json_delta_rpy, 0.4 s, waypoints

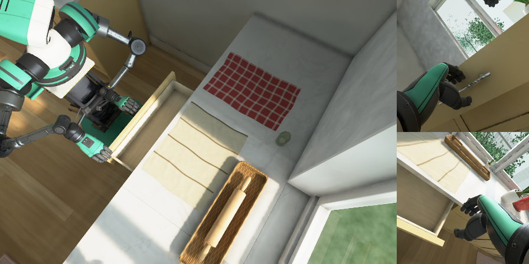R 542 -238 1028, 0 0 -100, 100 0 0, 50, tips 15 15 125, 21 79 125, 4 80 125, -12 80 122, -28 82 109. L 433 26 814, 84 0 -54, -54 0 -84, 50, tips 15 -15 124, 21 -79 125, 4 -79 126, -13 -80 121, -28 -82 110. Base. Camera 1098 -254 2082, -22 29 -93, 83 55 -2

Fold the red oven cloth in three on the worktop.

{"right": {"position": {"x": 3.1, "y": 3.3, "z": -0.7}, "thumb": {"thumb_x": 0.1, "thumb_y": -0.3, "thumb_z": 0.0}, "index": {"index_x": 0.0, "index_y": 0.2, "index_z": 0.0}, "middle": {"middle_x": 0.0, "middle_y": -0.3, "middle_z": -0.3}, "ring": {"ring_x": 0.0, "ring_y": -0.2, "ring_z": 0.0}, "little": {"little_x": 0.0, "little_y": -0.1, "little_z": 0.0}}, "left": {"position": {"x": -14.5, "y": -12.8, "z": 45.8}, "rotation": {"roll": -0.1, "pitch": 7.9, "yaw": 0.0}, "thumb": {"thumb_x": 0.3, "thumb_y": 0.5, "thumb_z": 0.7}, "index": {"index_x": 0.0, "index_y": -0.1, "index_z": 0.0}, "middle": {"middle_x": 0.0, "middle_y": -0.1, "middle_z": 0.0}, "ring": {"ring_x": 0.0, "ring_y": -0.1, "ring_z": 0.0}, "little": {"little_x": -0.5, "little_y": 0.7, "little_z": -0.4}}}
